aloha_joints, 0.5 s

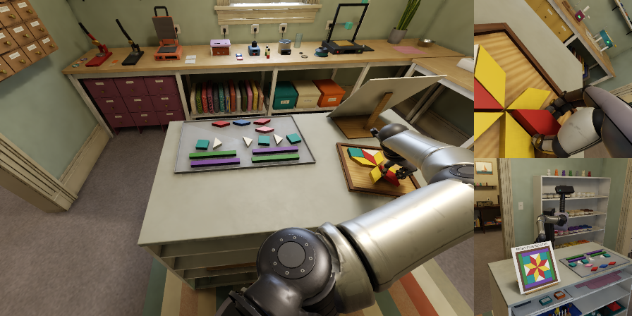R joints 63 129 79 71 78 68 -80, -62 -717 40, 0 0 -100, -87 -50 0, 30, tips 12 18 104, 20 61 105, 5 60 105, -8 36 47. Torso joints 782. Base. Head -50 47. Camera 100 -64 554, 44 -52 -73, -77 -64 0
[1.107, 2.256, 1.377, 1.234, 1.362, 1.188, -1.396, 0.37, 0.012, 0.018, 0.104, 0.020, 0.061, 0.105, 0.005, 0.060, 0.105, -0.008, 0.036, 0.047, 0.782, 0.000, 0.000, 0.000, -0.874, 0.820]

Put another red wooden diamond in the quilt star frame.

[1.108, 2.237, 1.381, 1.215, 1.364, 1.194, -1.398, 0.39, 0.012, 0.016, 0.105, 0.020, 0.062, 0.105, 0.005, 0.062, 0.105, -0.008, 0.036, 0.047, 0.782, 0.000, 0.000, 0.000, -0.874, 0.820]
